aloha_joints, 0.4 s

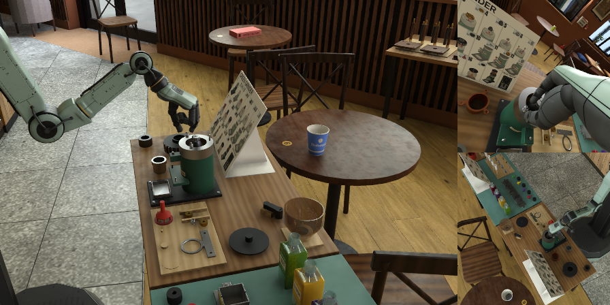R joints -8 13 110 -16 -89 23, 635 36 1026, 0 0 -100, 94 -33 0, 9, tips 19 36 149, 21 76 150, 8 52 90, -13 49 79. Torso joints 777. Base. Camera 446 -1311 1680, 21 85 -49, 97 -25 -1
[-0.136, 0.224, 1.913, -0.280, -1.545, 0.399, 0.07, 0.019, 0.036, 0.149, 0.021, 0.076, 0.150, 0.008, 0.052, 0.090, -0.013, 0.049, 0.079, 0.777, 0.000, 0.000, 0.000]

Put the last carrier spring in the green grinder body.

[0.106, 0.098, 2.039, -0.059, -1.490, 0.082, 0.07, 0.019, 0.037, 0.149, 0.021, 0.076, 0.150, 0.008, 0.052, 0.090, -0.013, 0.049, 0.079, 0.777, 0.000, 0.000, 0.000]
